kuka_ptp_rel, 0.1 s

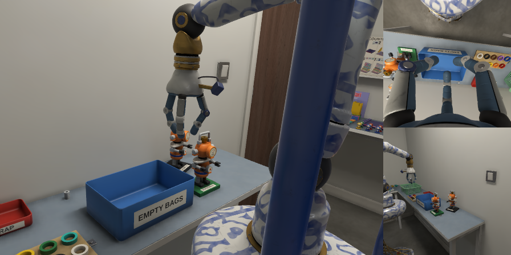R joints -62 -14 -29 123 -7 70 -49, 309 128 1103, -1 0 -100, 9 100 0, 32, tips 0 -27 146, 19 11 146, -19 11 146. Torso joints 538. Base. Camera -282 422 1305, 85 -45 -28, -46 -89 6

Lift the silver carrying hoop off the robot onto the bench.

PTP_REL {A1 0.49, A2 0.65, A3 -1.22, A4 -0.42, A5 0.09, A6 -0.27, A7 -1.75}
GRIP(36.3)
